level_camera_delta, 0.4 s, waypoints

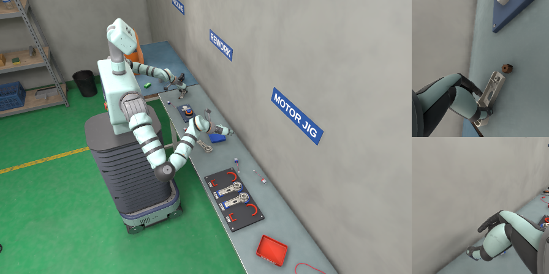R 123 919 989, 46 62 64, 81 0 -58, 23, tips 13 15 104, 13 64 105, 6 36 62. L -165 1067 1572, 8 91 42, -98 0 19, 13, tips 13 -21 104, 13 -56 105, 5 -37 58. Base. Camera 1080, 0 70 71, 100 0 0

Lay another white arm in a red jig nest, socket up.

R500500500500500500499t500500500i500499500m500500500 L500486498500500500487t501486496i502513496m500500496
